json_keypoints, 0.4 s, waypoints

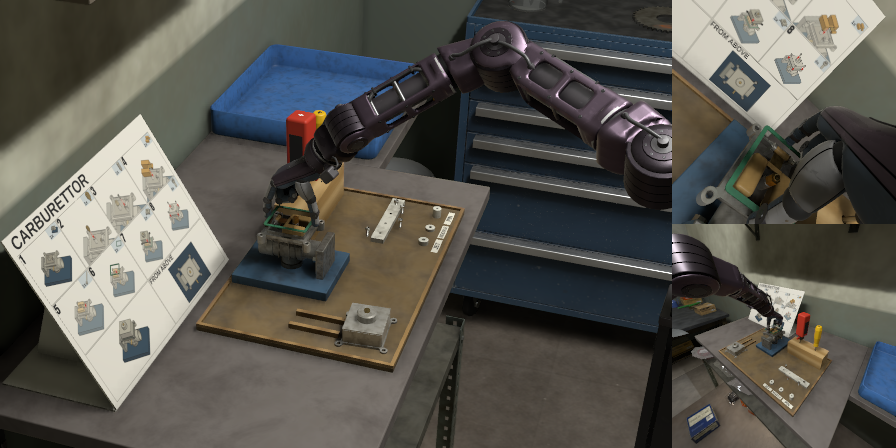R 54 -742 1023, 0 0 -100, 9 -100 0, 50, tips 12 -4 104, 12 80 105, 6 37 54, -8 35 49, -18 35 44. Base. Camera 1495 -35 2002, -78 -34 -53, -40 91 1
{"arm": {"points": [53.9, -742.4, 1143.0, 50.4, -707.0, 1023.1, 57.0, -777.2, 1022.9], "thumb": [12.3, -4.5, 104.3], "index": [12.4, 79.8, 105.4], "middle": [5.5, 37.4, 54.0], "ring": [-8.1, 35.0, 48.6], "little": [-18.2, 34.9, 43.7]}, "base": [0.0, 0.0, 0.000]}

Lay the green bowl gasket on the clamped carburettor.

{"arm": {"points": [55.8, -741.5, 1139.0, 53.0, -713.7, 1019.0, 58.2, -768.8, 1018.9], "thumb": [12.3, 3.7, 105.5], "index": [12.6, 71.9, 106.3], "middle": [5.6, 37.4, 53.9], "ring": [-8.1, 35.1, 48.5], "little": [-17.8, 34.2, 44.1]}, "base": [-0.2, -0.4, 0.000]}
